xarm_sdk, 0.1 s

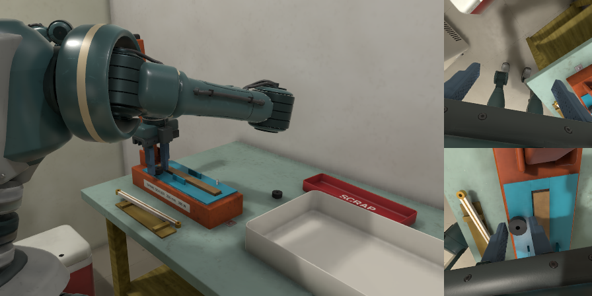R 353 -192 79, 0 0 -100, 83 -56 0, 33. L 473 87 192, 0 0 -100, 0 -100 0, 110. Base. Camera -517 -463 462, 93 11 -34, 12 -99 0
right.set_servo_cartesian([352.9, -192.0, 79.4, -179.9, 0.0, 55.7])
right.set_gripper_position(253)
left.set_servo_cartesian([472.6, 86.7, 191.6, -180.0, 0.0, 0.0])
left.set_gripper_position(850)
base.move(0.0, 0.0, 0.0)

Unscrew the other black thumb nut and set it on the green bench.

right.set_servo_cartesian([352.6, -192.0, 80.2, -179.6, 0.0, 55.8])
right.set_gripper_position(315)
left.set_servo_cartesian([472.6, 86.8, 191.6, -180.0, 0.0, 0.0])
base.move(0.1, 0.0, 0.0)
